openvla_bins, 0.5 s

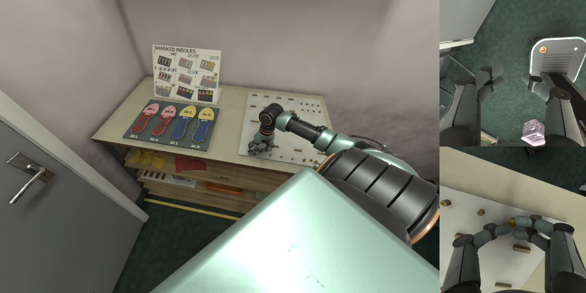R 193 26 807, 0 62 79, -99 11 -9, 3, tips 0 -12 130, 12 11 132, -12 7 130. L -327 549 508, -9 69 72, 86 -31 40, 30, tips 0 24 145, 12 -23 147, -12 -23 147. Base. Head -36 52. Camera 1512, 0 -61 -79

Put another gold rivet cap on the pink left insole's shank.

128 118 114 128 128 128 0 128 128 128 128 127 127 128 128 128 128 128 128 128 128 128 61 128 128 128 128 128 128 128 128 128 128 128 128 128 128
